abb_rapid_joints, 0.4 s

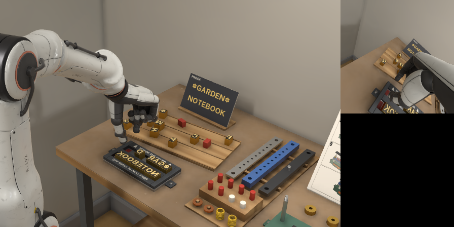R joints -21 -4 125 -30 26 27, 557 174 67, 2 0 -100, 99 11 3, 21, tips 22 37 177, 21 97 179, 9 61 100, -14 58 87, -31 56 80. Torso joints 380. Base. Camera -347 -662 870, 68 52 -52, 62 -78 3
MoveAbsJ [-20.8,-3.9,125.5,-30.3,26.1,26.7], vmax, fine, tool0;
g_MoveTo 21.3;
Set_thumb [21.5,36.6,177.0];
Set_index [21.4,97.4,178.5];
Set_middle [9.0,60.9,100.4];
Set_ring [-14.0,57.8,87.0];
Set_little [-30.9,56.1,80.3];
Set_torso [380.4];
Set_base [0.0,0.0,0.0];

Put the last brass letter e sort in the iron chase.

MoveAbsJ [-17.5,11.1,108.4,-11.0,25.0,-0.1], vmax, fine, tool0;
g_MoveTo 21.1;
Set_thumb [21.7,36.7,177.0];
Set_index [21.3,96.9,178.1];
Set_middle [9.0,61.9,105.4];
Set_ring [-13.9,56.2,92.6];
Set_little [-29.6,55.5,84.2];
